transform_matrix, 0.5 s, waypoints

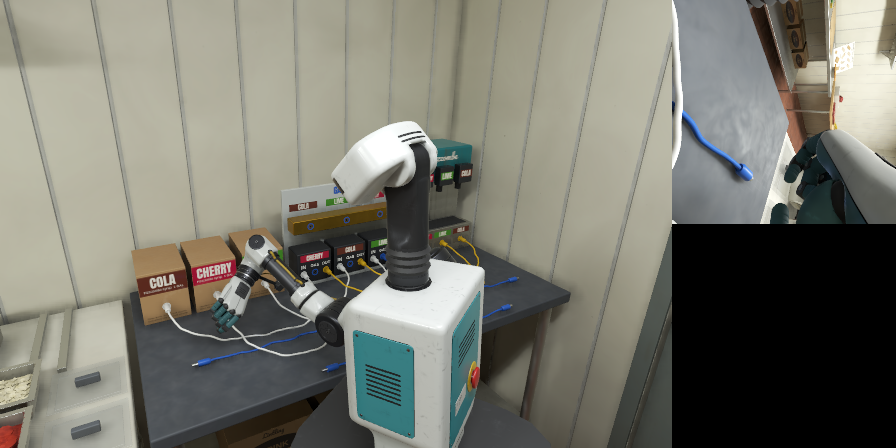R 601 -121 89, 51 49 -71, -70 72 -1, 12, tips 17 28 107, 17 66 108, 7 43 74, -10 40 66, -22 39 60. Base. Camera -195 543 753, 50 -79 -35, -85 -53 0
matrix: -0.502 -0.698 0.511 0.601 -0.496 0.716 0.491 -0.121 -0.709 -0.007 -0.706 0.089; gripper: 0.012; thumb: 0.017 0.028 0.107; index: 0.017 0.066 0.108; middle: 0.007 0.043 0.074; ring: -0.010 0.040 0.066; little: -0.022 0.039 0.060
base: 0.000 0.000 0.000

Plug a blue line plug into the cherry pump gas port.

matrix: -0.392 -0.822 0.413 0.597 -0.565 0.569 0.597 -0.069 -0.726 0.000 -0.688 0.045; thumb: 0.017 0.027 0.107; index: 0.018 0.066 0.108; middle: 0.007 0.044 0.075; little: -0.021 0.039 0.060
